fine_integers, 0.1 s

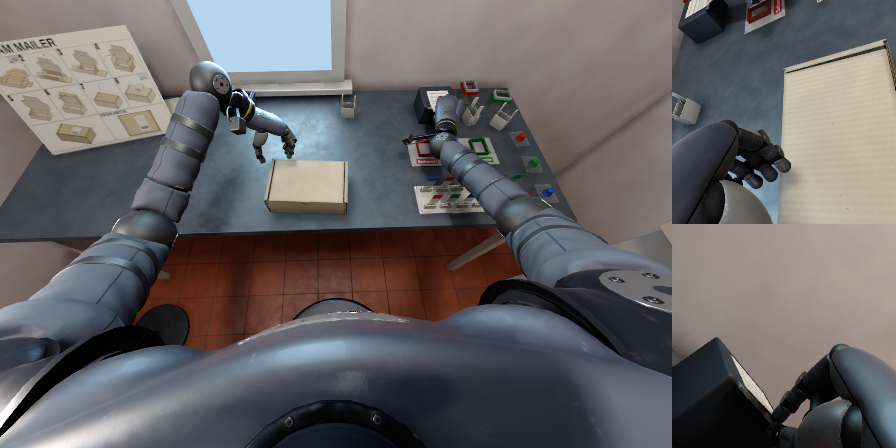R 752 -448 841, 62 -47 -63, 69 -6 72, 0, tips 15 42 124, 16 58 125, 6 44 68, -10 40 59, -21 40 54. L 569 106 896, -11 14 -98, -32 93 17, 57, tips 15 -11 124, 21 -83 125, 4 -83 125, -13 -83 122, -27 -85 109. Base. Camera 110 -7 1397, 42 -5 -90, -12 -99 0
75171,-44760,84126,18015,13718,2871,0,1487,4225,12379,1603,5778,12536,644,4374,6767,-959,4012,5941,-2122,3980,5406,56943,10590,89625,5087,-30064,-2433,5709,1497,-1084,12424,2075,-8294,12532,375,-8292,12501,-1257,-8320,12161,-2742,-8520,10914,0,0,0

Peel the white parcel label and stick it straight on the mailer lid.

74437,-44685,84607,18034,13749,2845,0,1540,4828,12183,1744,4875,12251,644,4374,6469,-964,4069,5767,-2122,4079,5209,56961,10554,89616,5086,-30061,-2435,5736,1459,-1106,12424,2116,-8345,12534,371,-8299,12497,-1255,-8338,12163,-2732,-8520,10915,2,0,3
